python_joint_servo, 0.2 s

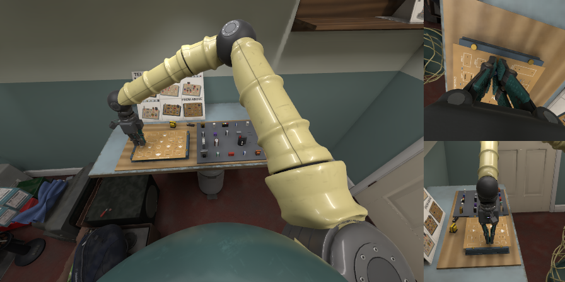R joints 113 13 56 91 -65 -63 -3, 764 72 70, -1 0 -100, 92 -39 -1, 5. Torso joints 578. Camera 124 -34 628, 63 -29 -72, -42 -91 0
arm.servo_j([1.968, 0.226, 0.973, 1.583, -1.132, -1.101, -0.044])
arm.gripper.move(0.005)
torso.move(0.578)

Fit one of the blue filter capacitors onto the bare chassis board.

arm.servo_j([1.956, 0.228, 0.977, 1.583, -1.146, -1.100, -0.038])
arm.gripper.move(0.000)
